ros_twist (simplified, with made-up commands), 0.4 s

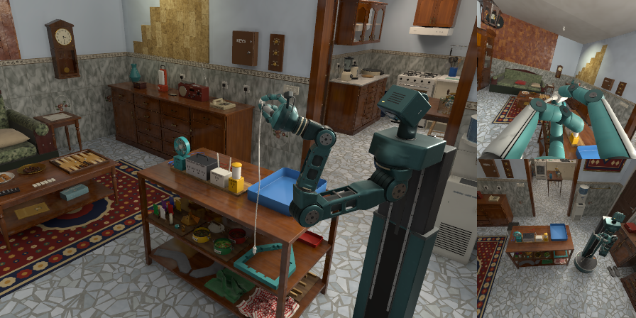R 457 -296 764, 7 -97 25, -96 -13 -25, 20, tips 0 30 107, 11 6 149, -11 6 150. Base. Camera 1203 588 1040, -55 -74 -39, -81 59 3

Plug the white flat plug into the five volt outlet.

twist: {linear: {x: 0.002, y: 0.001, z: -0.001}, angular: {x: 0.00, y: 0.00, z: 0.00}}
gripper: {position: 0.023}
thumb: {thumb_x: 0.000, thumb_y: 0.000, thumb_z: 0.000}
index: {index_x: 0.000, index_y: 0.000, index_z: 0.000}
middle: {middle_x: 0.000, middle_y: 0.000, middle_z: 0.000}
cmd_vel: {linear: {x: 0.106, y: -0.002}, angular: {z: -0.075}}
